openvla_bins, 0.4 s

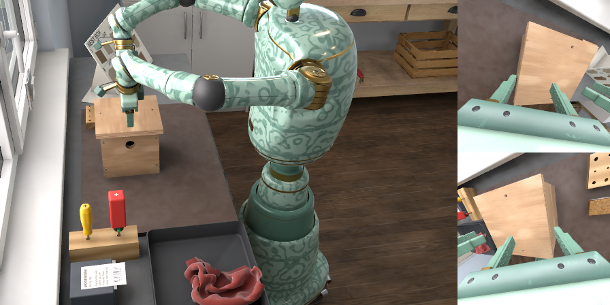R -346 -226 1856, 0 96 28, -24 -27 93, 80. L -310 -120 1718, -13 58 80, -20 -81 55, 70. Base. Camera 1215, 6 -80 -59

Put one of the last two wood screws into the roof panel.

128 128 128 128 129 127 163 128 128 128 128 128 128 162 128 128 128
